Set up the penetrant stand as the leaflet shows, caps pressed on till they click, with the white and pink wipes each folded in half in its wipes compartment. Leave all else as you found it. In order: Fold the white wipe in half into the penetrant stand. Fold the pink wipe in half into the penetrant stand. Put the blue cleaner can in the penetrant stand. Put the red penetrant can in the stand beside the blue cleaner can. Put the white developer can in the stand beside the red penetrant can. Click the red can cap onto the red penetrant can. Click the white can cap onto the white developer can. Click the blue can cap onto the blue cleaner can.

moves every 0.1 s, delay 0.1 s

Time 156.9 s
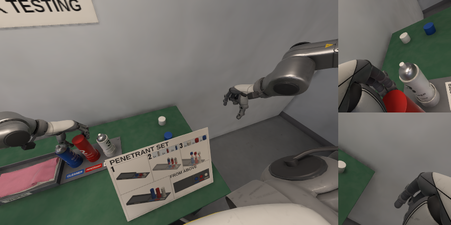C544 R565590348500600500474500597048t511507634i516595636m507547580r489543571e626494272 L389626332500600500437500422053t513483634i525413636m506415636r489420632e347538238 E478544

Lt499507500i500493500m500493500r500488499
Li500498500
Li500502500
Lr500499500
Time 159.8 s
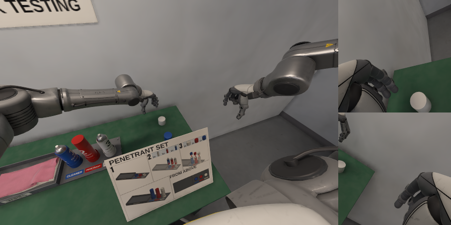C544 R565590348500600500474500597048t511507634i516595636m507547580r489543571e625494271 L471626388500600499437499422073t511494634i525405636m506405635r489404631e398550302 E478544

L525538516
L518530512
L511520507e525516505
L504509503
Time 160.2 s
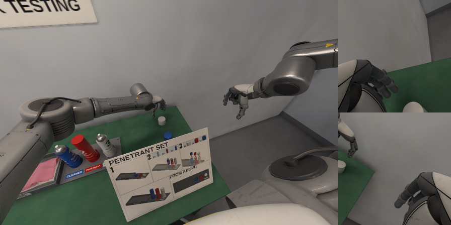C544 R565590348500600500474500597048t511507634i516595636m507547580r489543571e625494271 L481641395500600499437499422073t511494634i525405636m506405635r489404631e414562307 E478544

L500503500
hold
hold
hold
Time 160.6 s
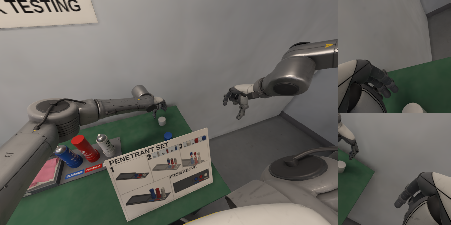C544 R565590348500600500474500597048t511507634i516595636m507547580r489543571e625494271 L482642396500600500437500422073t511494634i525405636m506405635r489404631e417564308 E478544

L500499498
hold
L499498497
hold
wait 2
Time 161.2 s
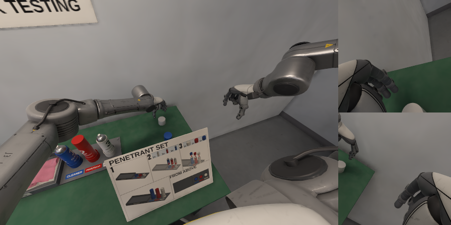C544 R565590348500600500474500597048t511507634i516595636m507547580r489543571e625494271 L482642396500600500437500422073t511494634i525405636m506405635r489404631e417564308 E478544

L501507501
L503515503
L505524504
L504528504
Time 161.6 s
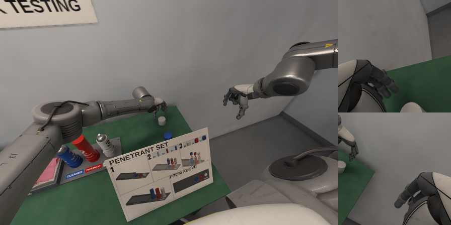C544 R565590348500600500474500597048t511507634i516595636m507547580r489543571e625494271 L483646397500600500437500422073t511494634i525405636m506405635r489404631e419567308 E478544

L503529502
L501526501t500499500m500502500r500502500
L500521499t501495500i500503500m500505500r500505500
L500515498r500505500
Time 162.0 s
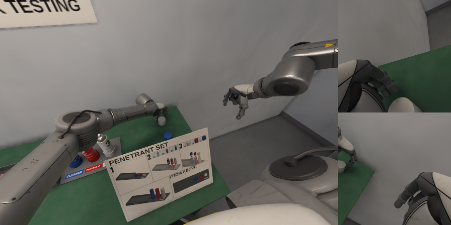C544 R565590348500600500474500597048t511507634i516595636m507547580r489543571e625494271 L484658399500600500437500422073t511494634i525405636m506405635r489405631e428576307 E478544

L500508498m500504500r500504500
Lt500497500i500503500
Lt500499500i500499500m501500500
Lt500494500i500502500m500502500
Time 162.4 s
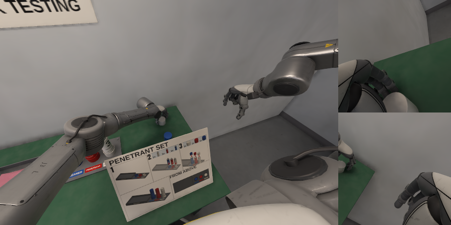C544 R565590348500600500474500597048t511507634i516595636m507547580r489543571e625494271 L484663399500600500437500422063t512488634i525408636m506410636r489410631e431580306 E478544

Lt500499500i500500499m500501500
Li500499500
Li500502500
L498498497
Lt500501500
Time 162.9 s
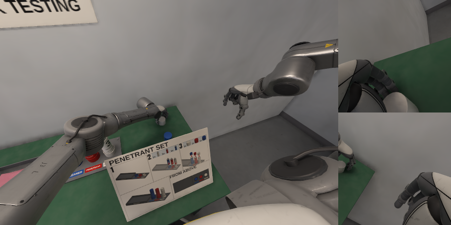C544 R565590348500600500474500597048t511507634i516595636m507547580r489543571e625494271 L484663399500600500437500422061t512487634i525409636m506411636r489410631e431580306 E478544

hold
hold
Lt501497500i500503500m500504500r500504500
L500499498t501495500i500505500m500505500r500505500
Lm500505500r500505500
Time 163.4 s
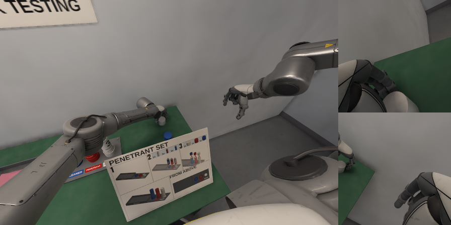C544 R565590348500600500474500597048t511507634i516595636m507547580r489543571e625494271 L484663399500600500437500422057t513486634i525412636m506413636r489412631e431580306 E478544

Lt501496500i500505500m500505500r500505500
Lt501496500i500505500m500505500r500505500
Li500506500m500505500r500505500
Lt500501500i500501500m500505500r500505500
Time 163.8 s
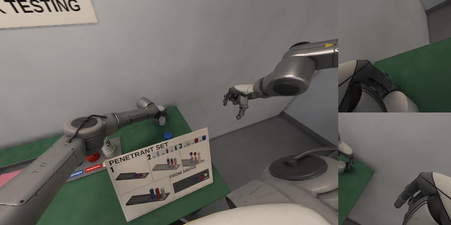C544 R565590348500600500474500597048t511507634i516595636m507547580r489543571e625494271 L484663399500600500437500422047t513482634i525417636m506419636r489418631e431580306 E478544

Lm500506500r500505500
Lt501488499i499507499m500503499r500505500
Lt502474495i499514497m500505498
Lt504464491i499519496m500507497
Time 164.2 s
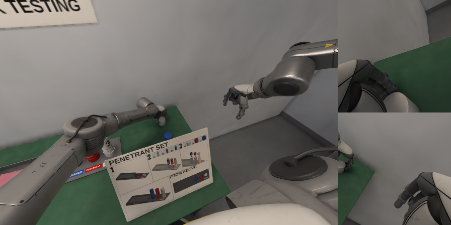C544 R565590348500600500474500597048t511507634i516595636m507547580r489543571e625494271 L484663399500600500437500422045t513482634i525420636m506422636r489424631e431580306 E478544

L499497497t503467491m500509497
L499488497t503467491i498521495m500512497r500502500e497491503
L497478495t503468491e487482505
L487470488500498500500t503469491
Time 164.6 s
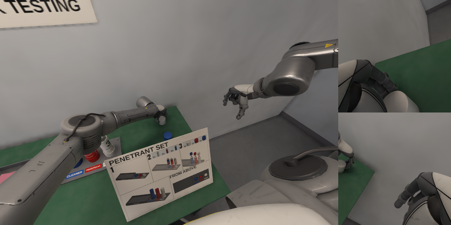C544 R565590348500600500474500597048t511507634i516595636m507547580r489543571e625494271 L484660399500600500437500422041t514478634i525420636m507421636r489426631e430578306 E478544

L476467479500497500500t503468491
L466467472500497499500t503468491
L461471467499496499500t503468490
L459473465499496499500t503468490
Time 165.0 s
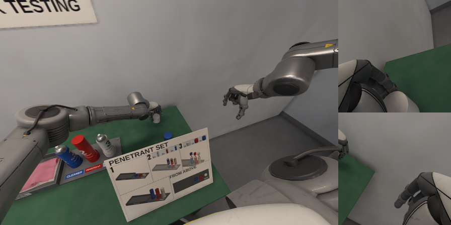C544 R565590348500600500474500597048t511507634i516595636m507547580r489543571e625494271 L473647390500600501441501419041t514478634i525420636m506422636r489427631e409567305 E478544

L459473465499496500500t503468490
L460473466499496500500t502469491
L460474466498496499500t502469491e457479473
L459474466498496499500t502469491e460477472
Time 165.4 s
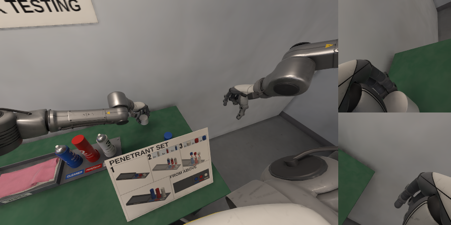C544 R565590348500600500474500597048t511507634i516595636m507547580r489543571e625494271 L456636376500600501446501416041t514478634i525420636m507422636r489427631e386561294 E478544

L459473467499496500500t502469491e463477470
L459474466499495500500t502469491e465479467
L459473466499496500500t502469491e468476464
L458473466499496500500t502469491e469475461
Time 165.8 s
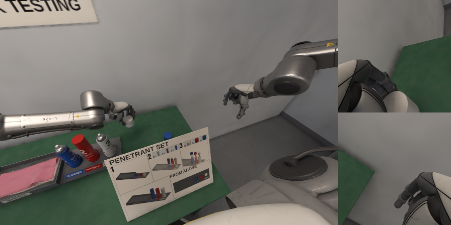C544 R565590348500600500474500597048t511507634i516595636m507547580r489543571e625494271 L439624362500600501452501412041t514478634i525420636m507422636r489427631e368551280 E478544

L459473467499496500500t502469491e473475460
L462476469499496500500t502469491e477476461
L466478472499497500500t502469491
L474483479499497500500t502469491
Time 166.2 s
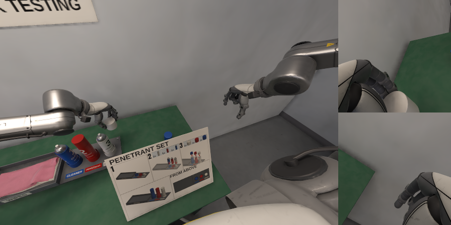C544 R565589348500600500474500597048t511507634i516595636m507547580r489543571e625494271 L422613349500600501458501409041t514478634i525420636m507422636r489427631e356542262 E478544

L482489486t502469491
L491494493t502469491m500512496
Lt502469491
Lt502469491
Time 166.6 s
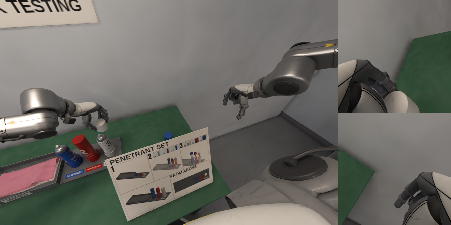C544 R565590348500600500474500597048t511507634i516595636m507547580r489543571e626494272 L416610344500600501460501409041t514478634i525420636m507422636r489427631e352537253 E478544

Lt502469491
L500499498t502469491
Lt502469491
Lt502469491
L500500499t502469491
Lt502469491
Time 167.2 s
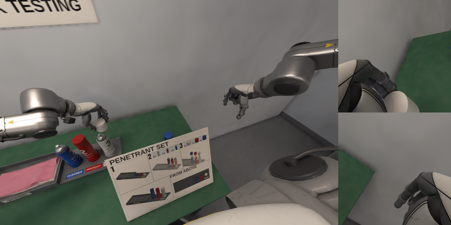C544 R565590348500600500474500597048t511507634i516595636m507547580r489543571e626494272 L416610344500600500459500409041t514478634i525420636m507422636r489427631e352536253 E478544

Lt502469491
Lt502469491
Lt502469491
L496502496t502469491
L489508490t502469491
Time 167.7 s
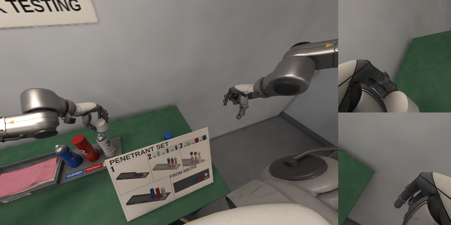C544 R565590348500600500474500597048t511507634i516595636m507547580r489543571e626494272 L416610344500600500459500409041t514478634i525420636m507422636r489427631e352537253 E478544

L486514488t502469491
L488518490t502469491
L493520494t502469491
L497520498t502469491
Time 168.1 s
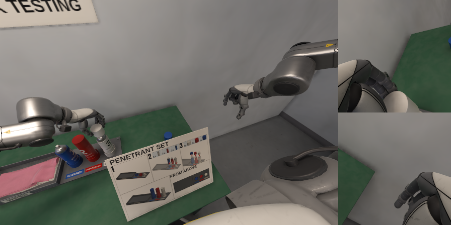C544 R565590348500600500474500597048t511507634i516595636m507547580r489543571e626494272 L411617341500600500459500409041t514478634i525420636m507422636r489427631e350540249 E478544

L500519499t502469491
L501516499t502468491
L500513499t502468491
L500510499t502467491
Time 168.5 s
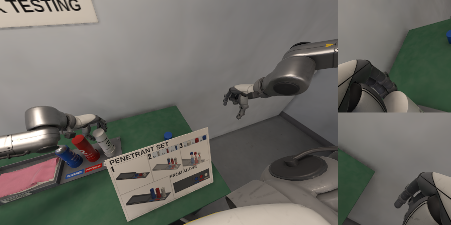C544 R565590348500600500474500597048t511507634i516595636m507547580r489543571e626494271 L411625340500600500459500409042t514479634i525420636m507422636r489427631e350546249 E478544

L500509498t502467491
L500511498t502467491
L500511499t502467491
L499511499t503466490m499511497
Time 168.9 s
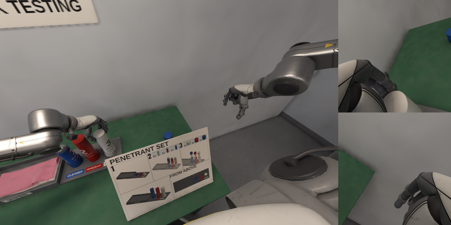C544 R565590348500600501474499597048t511507634i516595636m507547580r489543571e625495273 L410626341500600501459501409043t514480634i525420636m507422635r489427631e349548251 E478544

Lt503466490
Lt503466490
L499510498t503466490
L499509498t503465490m500510497
L499504498t503465491e501497502
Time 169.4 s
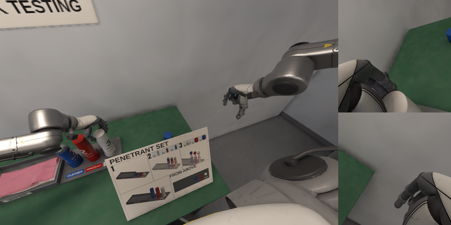C544 R565590349500600500474500597048t511507634i516595636m507547580r489543571e625495273 L410626341500600501459501409043t514481634i525420635m506422635r489427631e349548251 E478544

L499498498t503466491e500492501
L499493498t503466491e500494499
L500490498t503466490
L500491498t503466491
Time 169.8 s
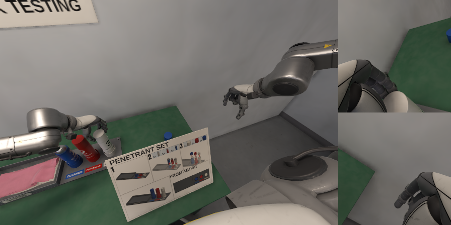C544 R565590348500600500474500597048t511507634i516595636m507547580r489543571e626494272 L410625340500600500459500409043t514480634i525420636m506422635r489427631e350546249 E478544

L500494498t503466491
L500497498t503466491
Lt503466491
Lt503466491
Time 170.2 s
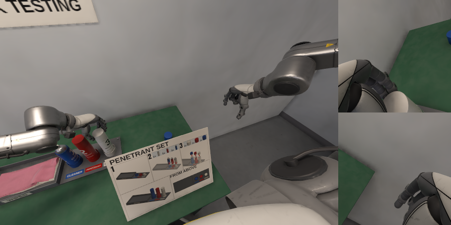C544 R565590348500600500474500597048t511507634i516595636m507547580r489543571e626494272 L410623340500600500459501409043t514480634i525420636m506422635r489427631e350545250 E478544

L500500499t503466491
L500503499t503466491
L500505498t503466490
L500505498t503466490
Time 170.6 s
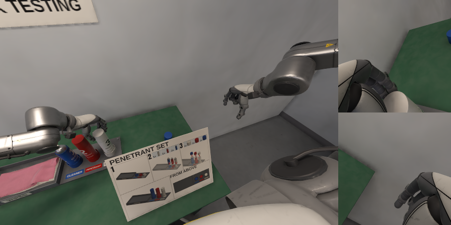C544 R565590348500600500474500597048t511507634i516595636m507547580r489543571e626494271 L410625340500600500459500409043t514480634i525420636m506422635r489427631e350546250 E478544

L500503499t502481496i499512498m500506498
Lt500498500i500501500m500501500
Lt500501500i500499500m500499500r500499500
hold
Lt500500499i500499500m500499500r500498500
Li500499500m500499500r500498500
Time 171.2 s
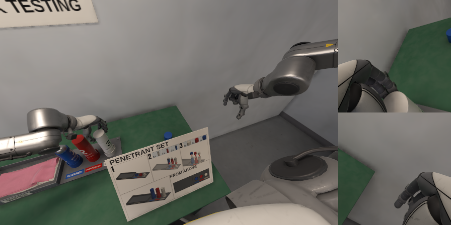C544 R565590348500600500474500597048t511507634i516595636m507547580r489543571e626494272 L410626341500600500459500409048t513483634i525418636m506420636r489426631e350547250 E478544

L500499498t499503500i500496500m500495500r500495500
Lt499506500i500493500m500492500r500489500
L500499499t499508501i500491500m500490500r500487500
Lt499508500i500490500m500490500r500486500
Lt499506500m500492500r500488500
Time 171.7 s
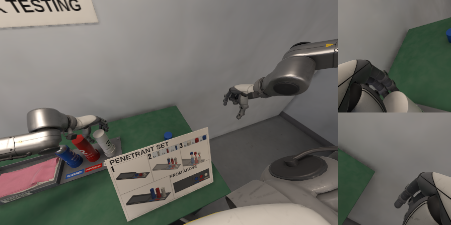C544 R565590348500600500474500597048t511507634i516595636m507547580r489543571e626494272 L410626340500600500459500409063t512489634i525410636m506411636r489414631e350547250 E478544

hold
Lt500501500
hold
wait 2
L500488499
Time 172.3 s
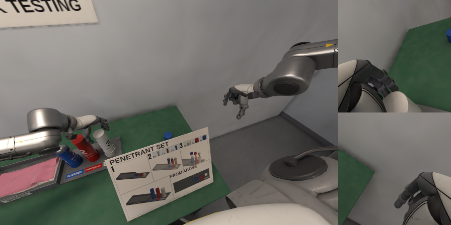C544 R565590348500600500474500597048t511507634i516595636m507547580r489543571e626494272 L410626340500600500459500409072t511493634i525405636m506405636r489404631e350547250 E478544

L502478500
L514475502500502500500
L528481506500505500500
L542496511500508500500
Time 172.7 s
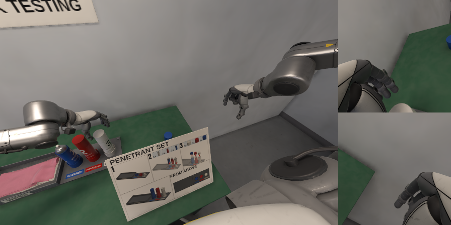C544 R565590348500600500474500597048t511507634i516595636m507547580r489543571e626494272 L415618342500600501457501409072t511493634i525405636m506405636r489404631e350542251 E478544

L552511513500510500500e520511542
L555518514500510500500
L556519513500510500500
L556519512500510500500
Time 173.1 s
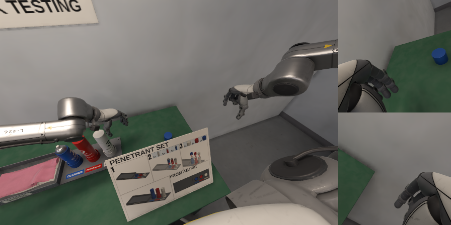C544 R565590348500600500474500597048t511507634i516595636m507547580r489543571e626495272 L436623347500600500445500416072t511493634i525405636m506405636r489404631e358546266 E478544

L556518512501510500500
L555518512501510500500e536518538
L555518513501510499500e539517536
L555518514501510499500e543515535
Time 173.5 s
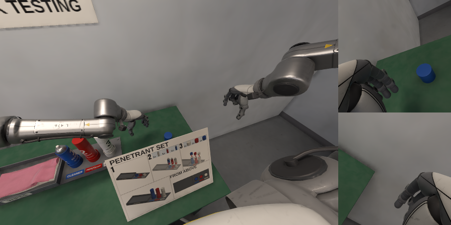C544 R565590348500600500474500597048t511507634i516595636m507547580r489543571e625494272 L461631354499600499433499426072t511493634i525405636m506405636r489404631e372555284 E478544

L554519513501510499500
L551517512501509500500
L547515510501509500500
L536511508501507499500
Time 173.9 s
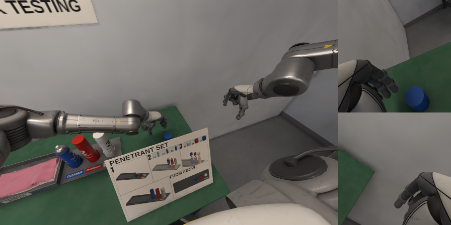C544 R565590348500600500474500597048t511507634i516595636m507547580r489543571e625495272 L484640359499600499423499436072t511493634i525405636m506405636r489404631e391560297 E478544

L523507505501504499500
L510503502
hold
L499499499
